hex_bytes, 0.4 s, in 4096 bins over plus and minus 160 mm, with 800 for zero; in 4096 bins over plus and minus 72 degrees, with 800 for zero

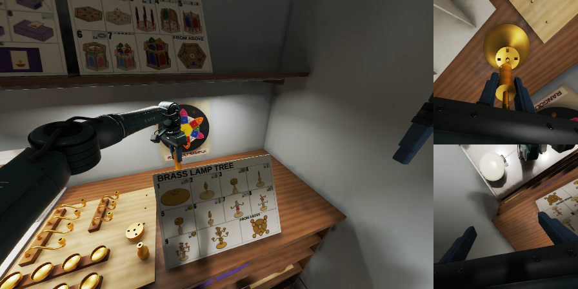R 406 149 222, 0 100 -1, -100 0 2, 110. L -174 357 522, 0 100 2, -77 -1 64, 27. Base. Head 1 29. Camera 565, 0 49 87, 100 0 0

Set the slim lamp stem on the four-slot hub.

80080080080080080000084D812813800800800FE6800800800800800
